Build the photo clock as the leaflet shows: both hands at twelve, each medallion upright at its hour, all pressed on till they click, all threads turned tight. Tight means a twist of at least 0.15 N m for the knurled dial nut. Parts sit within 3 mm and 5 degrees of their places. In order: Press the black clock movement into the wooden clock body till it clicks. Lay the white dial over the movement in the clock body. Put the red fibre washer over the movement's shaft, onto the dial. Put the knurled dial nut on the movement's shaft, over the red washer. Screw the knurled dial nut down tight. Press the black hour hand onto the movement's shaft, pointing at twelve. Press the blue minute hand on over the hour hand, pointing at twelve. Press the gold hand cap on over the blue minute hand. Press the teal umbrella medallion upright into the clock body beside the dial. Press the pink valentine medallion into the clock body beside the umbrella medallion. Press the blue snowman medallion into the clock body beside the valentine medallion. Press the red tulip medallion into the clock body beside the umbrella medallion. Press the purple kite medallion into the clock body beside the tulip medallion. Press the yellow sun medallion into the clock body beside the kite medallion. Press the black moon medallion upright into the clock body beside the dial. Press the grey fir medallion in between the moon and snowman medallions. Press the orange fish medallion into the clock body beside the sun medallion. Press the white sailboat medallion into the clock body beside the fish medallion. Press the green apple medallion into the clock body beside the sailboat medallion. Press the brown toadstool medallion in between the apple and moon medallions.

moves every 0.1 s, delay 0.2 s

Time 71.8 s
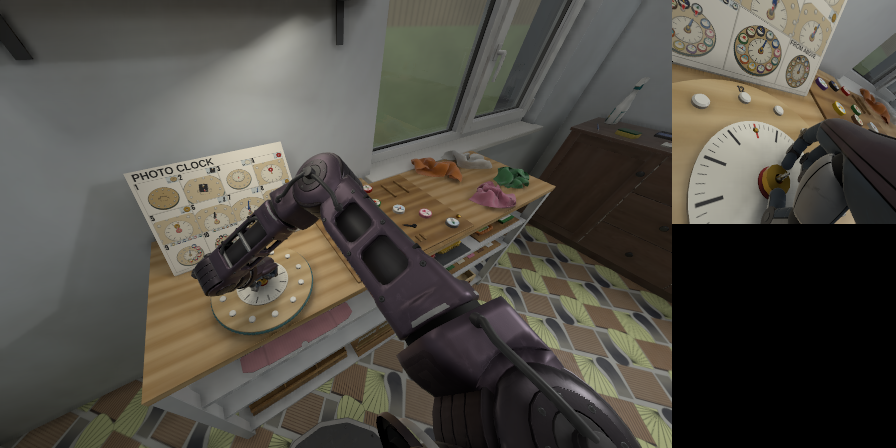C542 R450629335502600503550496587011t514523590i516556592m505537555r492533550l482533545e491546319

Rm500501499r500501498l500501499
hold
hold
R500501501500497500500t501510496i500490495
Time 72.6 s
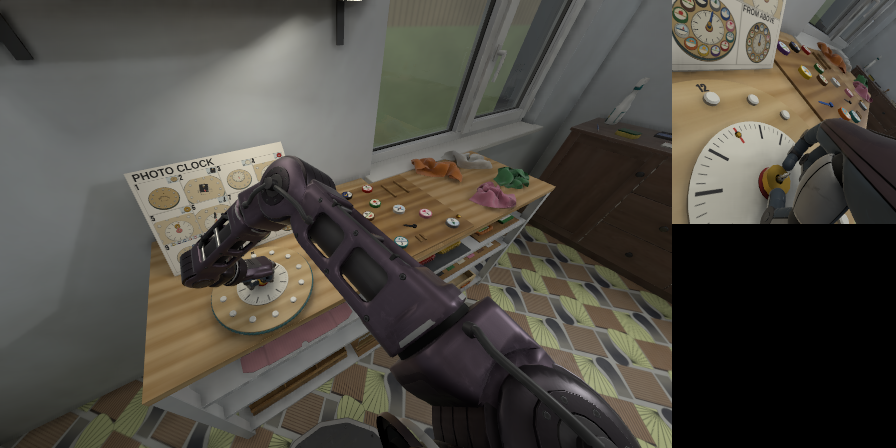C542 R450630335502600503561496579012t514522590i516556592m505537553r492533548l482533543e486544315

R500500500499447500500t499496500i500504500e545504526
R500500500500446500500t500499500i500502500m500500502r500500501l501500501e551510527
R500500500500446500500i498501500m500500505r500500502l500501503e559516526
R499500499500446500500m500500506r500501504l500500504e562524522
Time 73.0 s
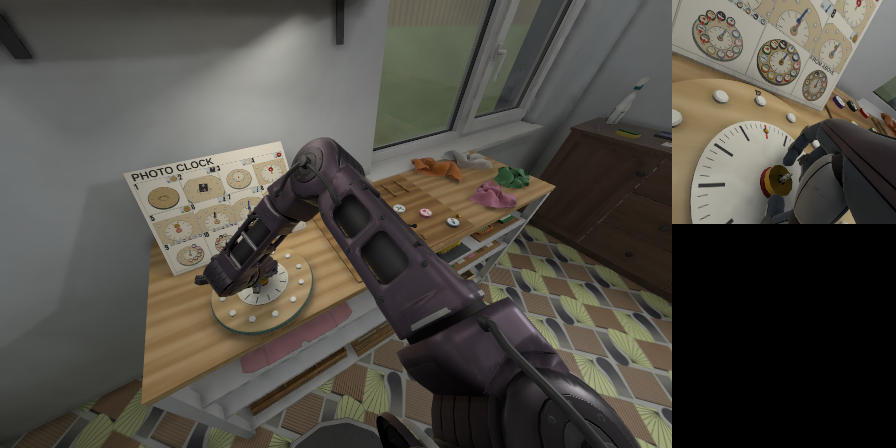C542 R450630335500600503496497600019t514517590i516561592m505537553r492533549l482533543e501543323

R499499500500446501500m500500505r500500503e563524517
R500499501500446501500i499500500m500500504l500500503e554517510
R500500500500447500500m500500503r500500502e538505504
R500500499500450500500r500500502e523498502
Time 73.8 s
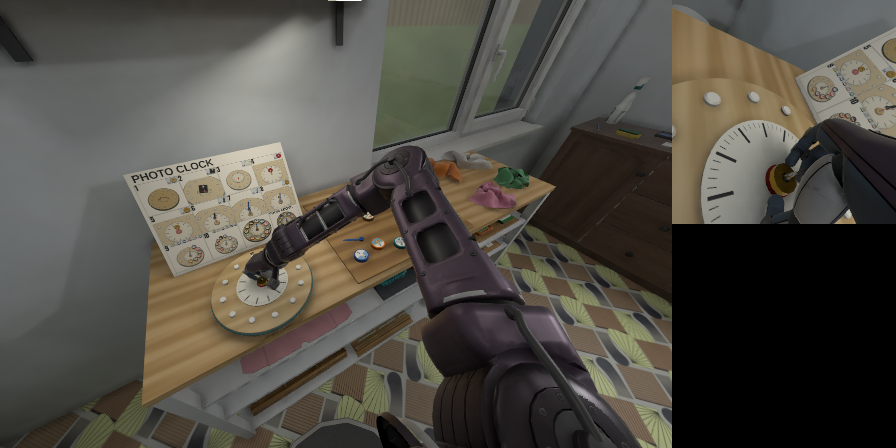C542 R449631335498600501402498519019t514517590i514561592m505536562r492533554l482533549e525546329

hold
hold
R499500499500502500500t500505500i500495500
R499500499500505500500
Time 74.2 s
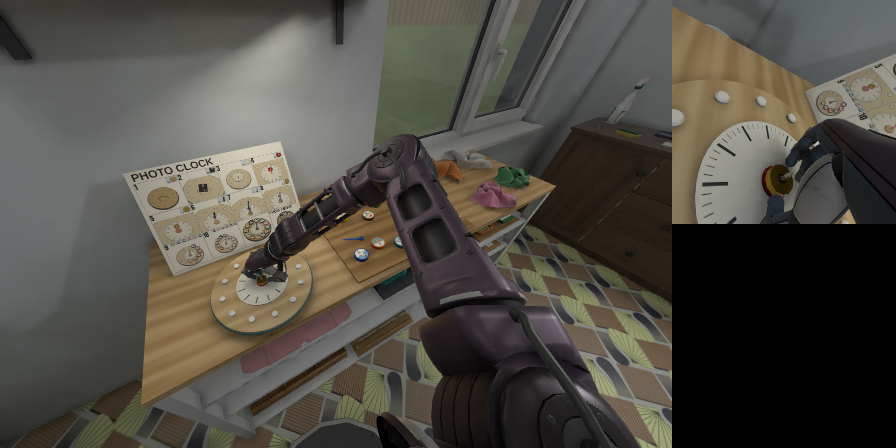C542 R449629335496600500401496515019t514517590i514561592m505536562r492533556l482533550e525544329

R500501498500512499500i501495500
R501500499500520499500
R501500499500533500500t500500499i500496498
R501500500501543500500t501501499i501495498m500500498r500500499l500500499e502530500
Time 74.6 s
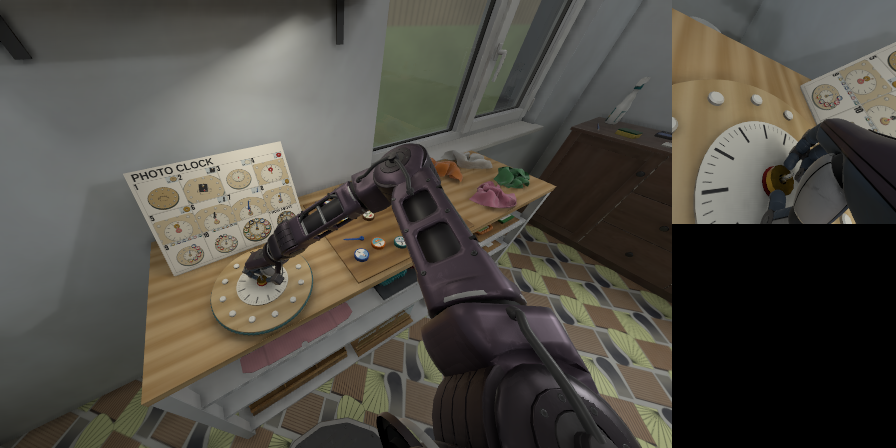C542 R449630335497600500404497529013t514522590i514558592m505536562r492533556l483533550e529551330

R501500500501550501500t501502499i501494498r500500498l500500498
R500500499501551500500m500500498e475516498
R500500497501551500500e464505497
R500501497501551500500m500500499r500501499e451491494
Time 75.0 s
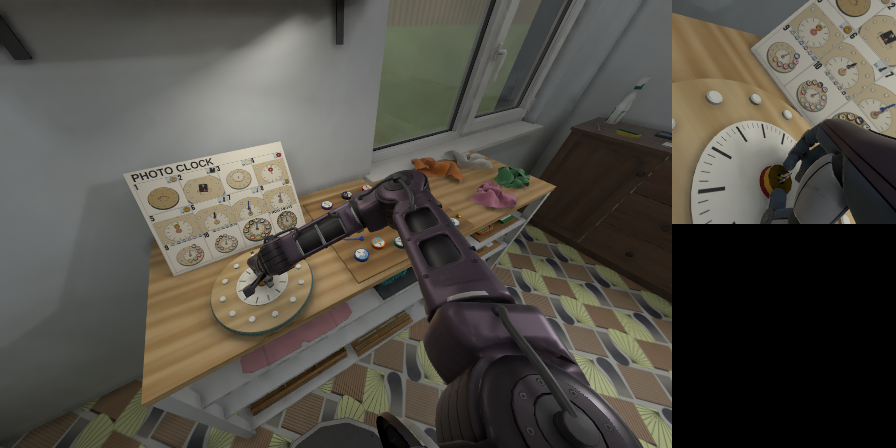C542 R450630336498600502439497579011t514522590i515556591m505536561r492533554l482533548e527561329

R500501497500551500500e444477490
R500501498500550499500m500500499
R500501498500551499500e436464476
R500501499501551499500e439470471
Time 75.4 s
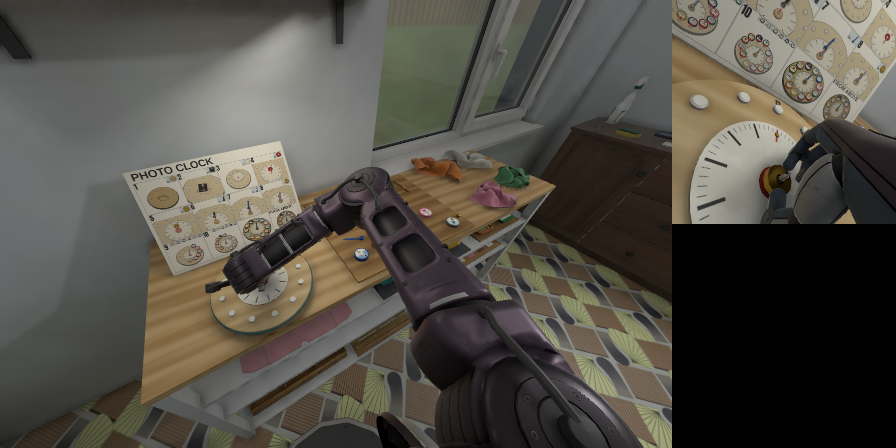C542 R450629335499600503502497600011t514522590i515556591m505537560r492534553l482533548e507554326

R500501499501551499500e447482470
R500500499500548499500e457491472
R500500500500532500500
R500500500500515500500e486499490
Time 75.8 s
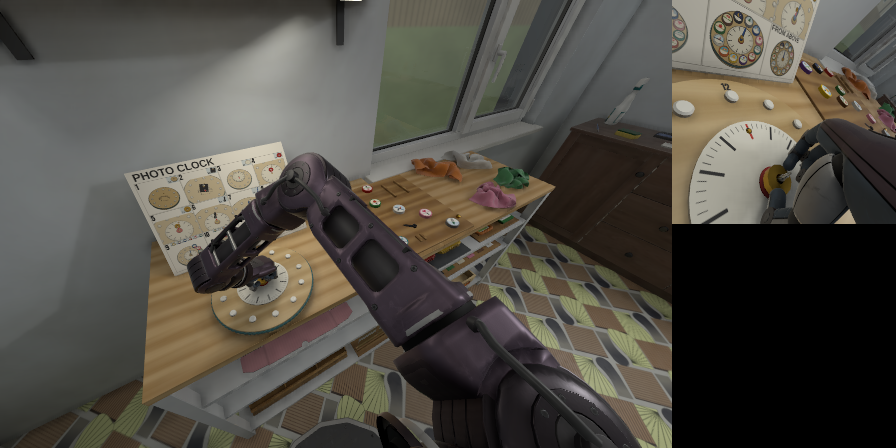C542 R450630335502600503563497577011t514522590i515556591m505536559r492534553l482533548e487546316

hold
hold
hold
R500501501500497500500i500498499
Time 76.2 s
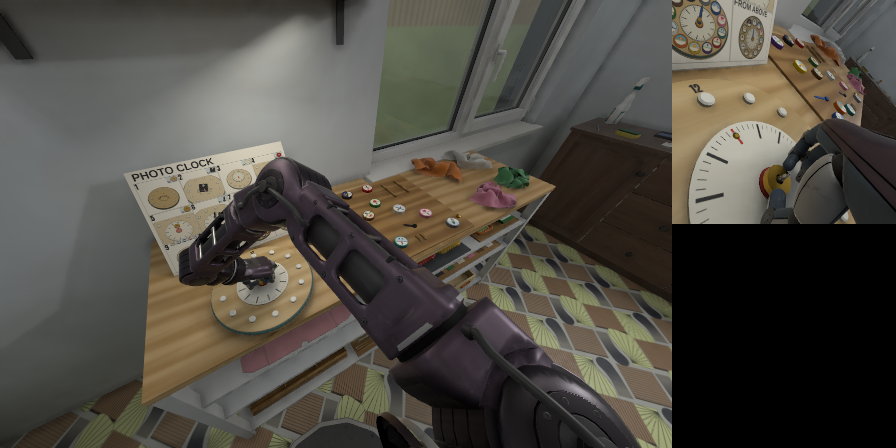C542 R450630335503600502573496568011t514522590i515555591m505536559r492534553l482533548e484545313

R500501501500491500500t500500499i500499500e506499504
R501501501500475500500t500498500i500502500e515495510
R501501502500458500500t499495501i500504500e523492515
R501500501500448500500i500505500e529489517
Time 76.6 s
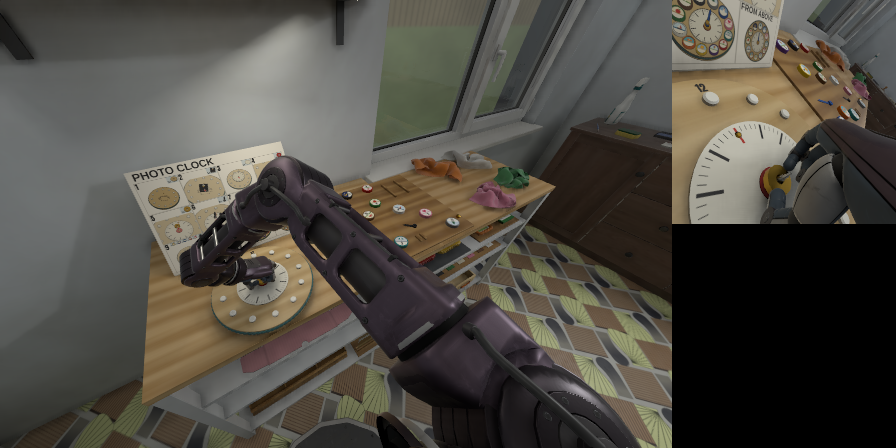C542 R450630335502600503563496578012t515521590i515556591m505536559r492534553l482533548e486544315

R500500500499446500500t499497500e542497523
R500499499499445500500e551509526
R499500499500445500500m500500501r500500501l500500501e556516525
R499499499500445501500i499501500m500500502e560519521
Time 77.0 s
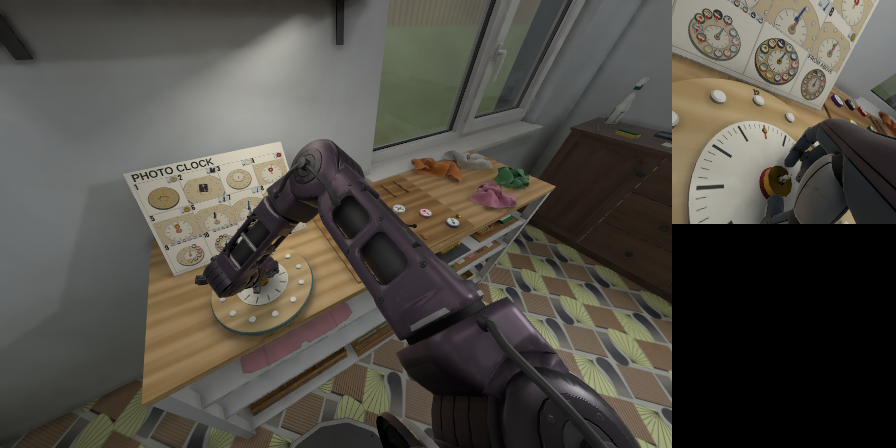C542 R450630335501600503498497600019t514517590i515561591m505536559r492534553l482533548e501543323

R499500499500445501500m500500503r500500502e560522516
R500499500500445501500l500500501e554517510
R500500500500445500500e541508505
R499499499500448500500e525498502
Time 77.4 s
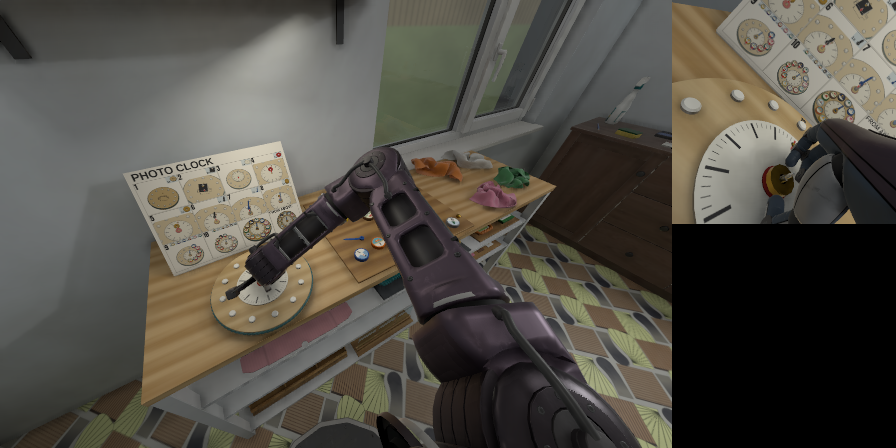C542 R449629335498600502432497573019t514517590i514561591m505536562r492534555l482533549e522550329

R498499498499450500500
R498499499500464501500
R498497502501482502500
hold
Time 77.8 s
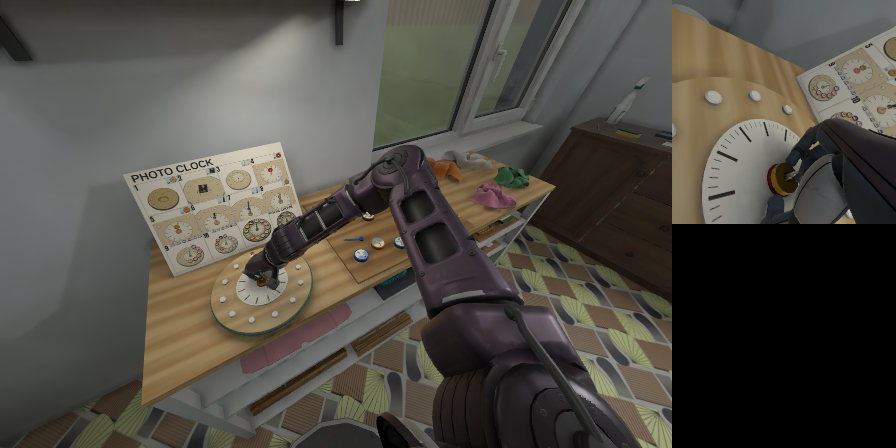C542 R449631335498600501402498519019t514517590i514562591m505536562r492534555l482533550e524544329

hold
hold
R499499499500502500500t501508500i501492500
R499499499500505500500t500503500i500498500e510511502
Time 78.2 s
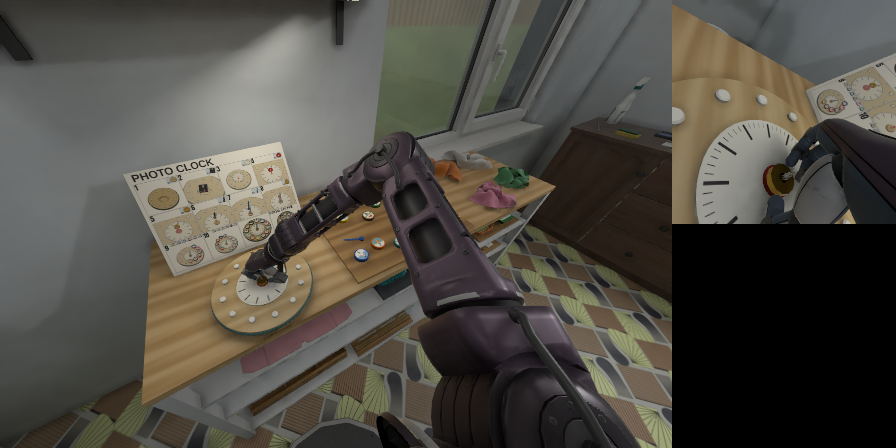C542 R449630335497600501401497515019t514517590i514562591m505536562r492534555l482533550e523543328

R500500498500512500500t500508498i501493497m500500498r499500499l500500499
R501500499500520500500t500499500i500499500m500500501r499500500l500500501
R501499499500532500500t500504499i501492498m500500499r500500499l500500499
R501499500500543500500t501503499m500500498r500500498l500500498e504530500
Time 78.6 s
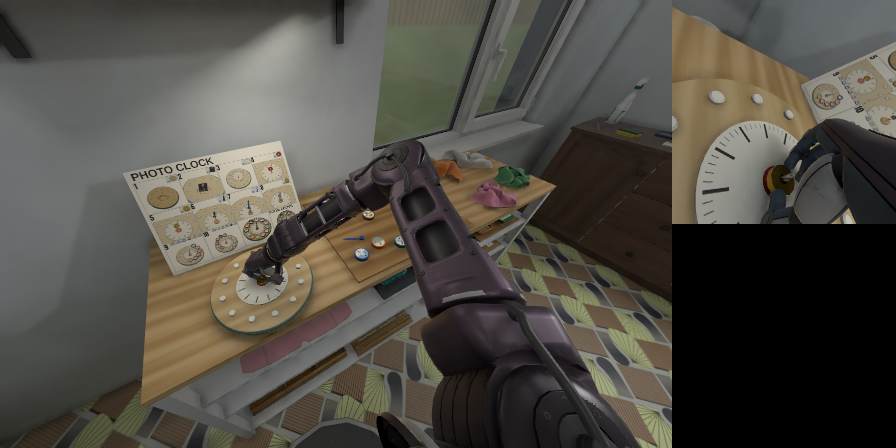C542 R449629335497600501406497534012t514522590i514557591m505536562r491534555l482533550e529549329

R501499500501550500500t501501500i501495499
R501500499501552500500m500500498
R501501498501552500500t500502499e463508496
R500501497500551500500t500505498i501494498e453489494
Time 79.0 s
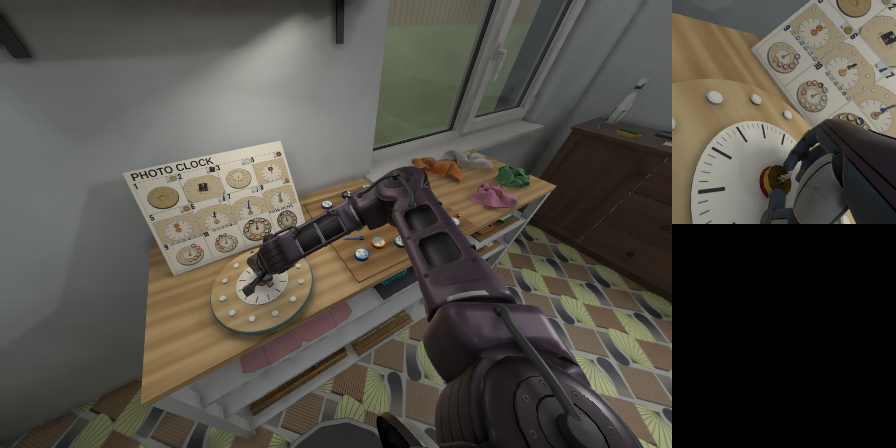C542 R450629336498600502439497579012t515522590i515556591m505537559r492534553l482533548e526560329

R499501497500551500500i501493498m500500499r500500499e442475490
R499501498501550499500
R500501498501551499500t500507498i501492498l500501499e438465476
R500501499501551499500e440472471
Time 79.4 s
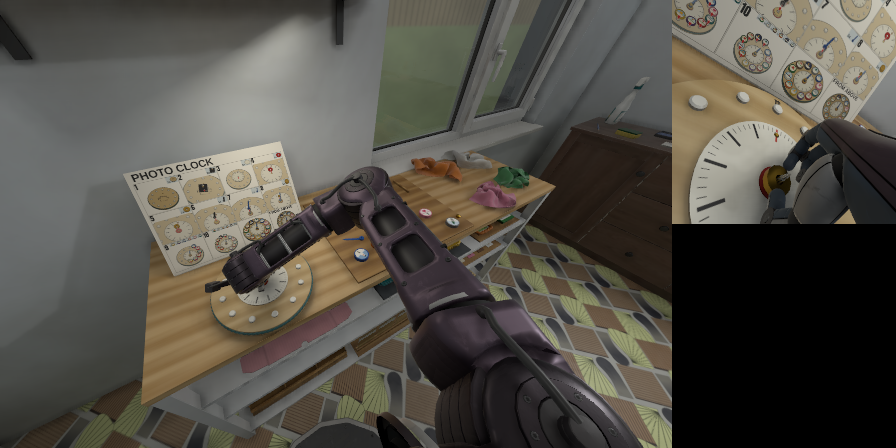C542 R450629335500600503503497600012t514522590i515556591m505537558r492534552l482533547e506553326

R500501499500552499500t500508497i501491497m500500499r500501499e449481470
R500501499500548499500t500509496i501490496l501500499e457493472
R500501499500532500500e473497481
hold
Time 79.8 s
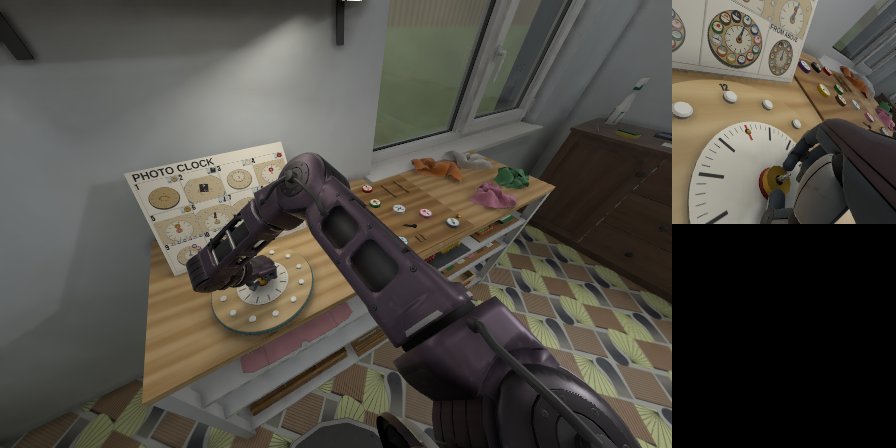C542 R450629335503600502564496576011t514522591i514555592m505537558r492535551l482534546e487545316

R500501500t501510496i502489495m500500499r500500499
Rt501511496i502488495l500500499
R500501500500500500500t501512495m500501498r500500499
R500501500500499500500t500506498i501494498m500500499
R500501500500496500500t500500499i500500499m500500501r500500501l500500501
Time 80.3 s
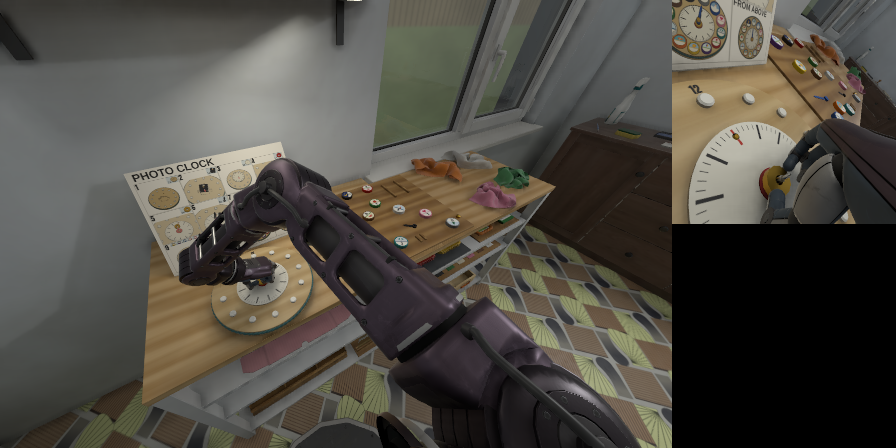C542 R450630335503600502573496568011t514522591i514555592m505537557r492535550l482534545e484545313

R500501501500484500500t500498500i500502500r500500501e509500507
R500501501500466500500t499495500i499505500
R500500501500452500500e527488516
R500499500500446500500t499496500e535491520
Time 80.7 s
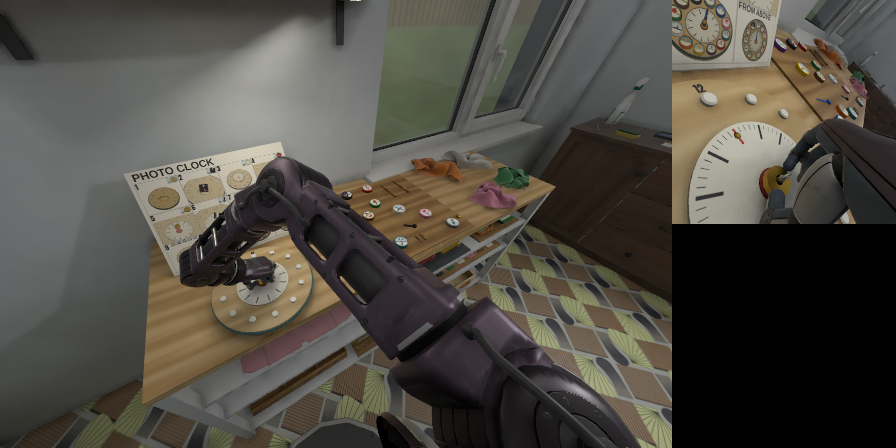C542 R450630335503600503564496577013t514521590i514556591m505537557r492535551l482534546e487544315

R500500499499446500500t500499500i500502500m500500502r500500502l500500501e547505526
R500500499499446500500m500500503l501499502e556514527
R500500500500446501500t500501500m500500504l501499502e563522525
R499500500500445501500r500500502l500499502e562523519
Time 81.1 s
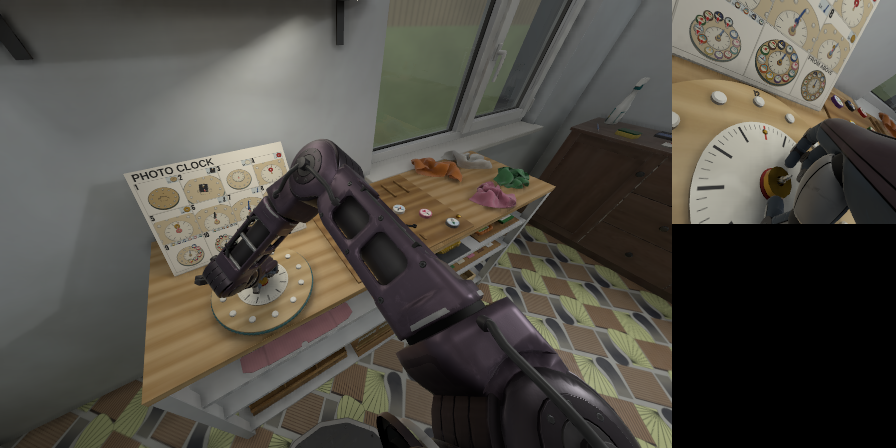C542 R450630335501600503498497600020t514516591i514561592m505537558r492535552l482534547e503544324

R500500500500445501500m500500502e558519513
R500500500500446500500l500500502e546509507
R500499500500448500500r500499501e532501503
R499501499499449500500
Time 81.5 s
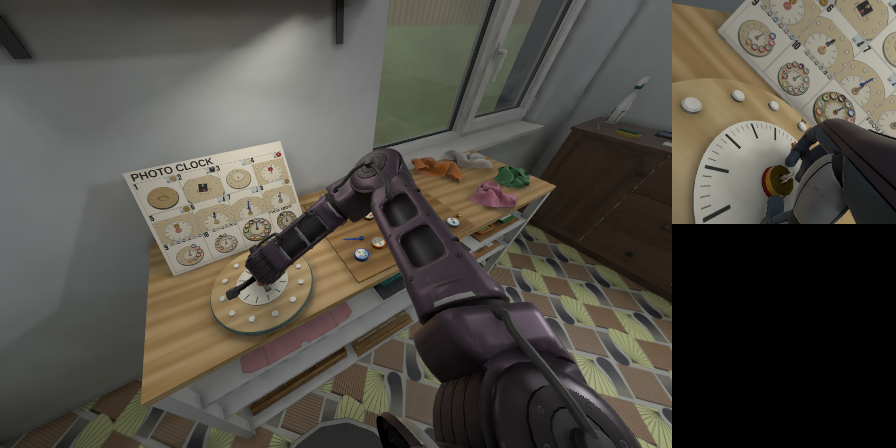C542 R449630335498600502432497573019t514517591i514561592m505537562r492535554l482533549e524551329

R498500500499456501500e488472496
R498497502500474502500
hold
hold
